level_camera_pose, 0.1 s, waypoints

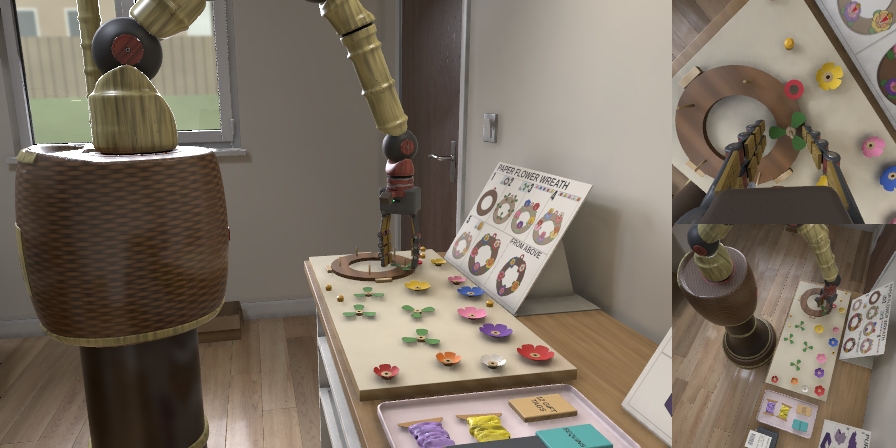R 151 393 1313, 1 100 0, 89 0 -46, 60. Base. Camera 445, 0 22 97, 100 2 0
R538598578501600500589500454060 B500500500

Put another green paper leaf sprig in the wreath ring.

R538596578500600500589500454060
